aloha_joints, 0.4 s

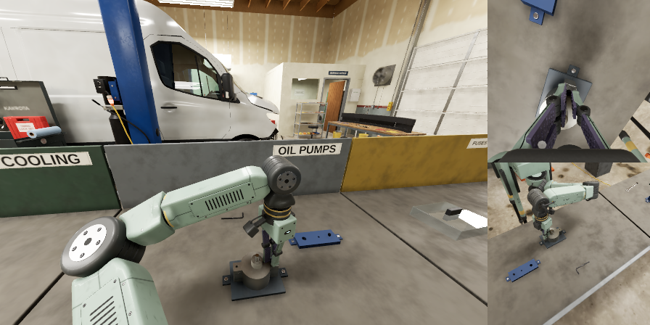R joints -39 102 63 122 64 106 163, 549 -150 72, 0 0 -100, -96 -29 0, 8. Torso joints 575. Base. Camera 247 -16 465, 92 -16 -35, -17 -98 0
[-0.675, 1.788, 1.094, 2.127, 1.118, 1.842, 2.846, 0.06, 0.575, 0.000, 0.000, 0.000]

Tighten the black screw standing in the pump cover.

[-0.673, 1.786, 1.093, 2.126, 1.118, 1.844, 2.850, 0.15, 0.575, 0.000, 0.000, 0.000]
